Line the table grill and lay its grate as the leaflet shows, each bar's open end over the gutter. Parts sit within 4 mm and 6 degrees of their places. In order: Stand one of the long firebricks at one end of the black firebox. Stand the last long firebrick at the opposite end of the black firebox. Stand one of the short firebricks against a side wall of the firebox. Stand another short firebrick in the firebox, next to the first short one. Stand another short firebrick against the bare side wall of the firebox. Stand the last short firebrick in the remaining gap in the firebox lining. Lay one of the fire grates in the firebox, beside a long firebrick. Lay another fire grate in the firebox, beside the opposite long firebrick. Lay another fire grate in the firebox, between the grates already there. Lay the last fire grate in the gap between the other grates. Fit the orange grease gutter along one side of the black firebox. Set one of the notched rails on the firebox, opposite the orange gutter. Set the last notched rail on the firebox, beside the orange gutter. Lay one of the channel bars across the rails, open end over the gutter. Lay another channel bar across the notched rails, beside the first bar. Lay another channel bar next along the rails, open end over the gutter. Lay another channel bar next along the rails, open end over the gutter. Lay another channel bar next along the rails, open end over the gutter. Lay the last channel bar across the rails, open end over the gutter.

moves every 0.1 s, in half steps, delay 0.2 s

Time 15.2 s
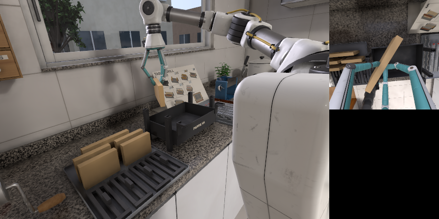C520 R493535443502600501598498520012t500480698i505507696m496507696e573486425

R630496573501446499500e602520502
R630504573501446499500e598526501
R630512573501446499500e599530497
R627530570501454499500e595536496
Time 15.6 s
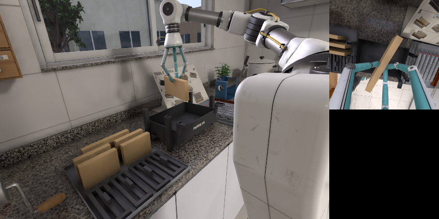C520 R513535455502600501588497547012t500480698i505507696m496507696e590487426

R619548568501462499500e588540495
R597568554500474500500e573542496
R572578540
R544570520i489485493m510485493
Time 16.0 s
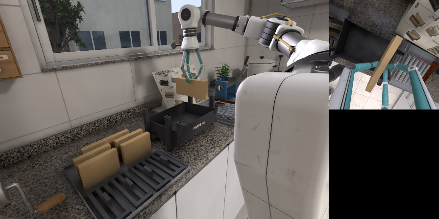C520 R534542468502600503573497568012t500480698i505507696m496507696e608493425

R522550509
R506526500501498499500
R501510496
hold
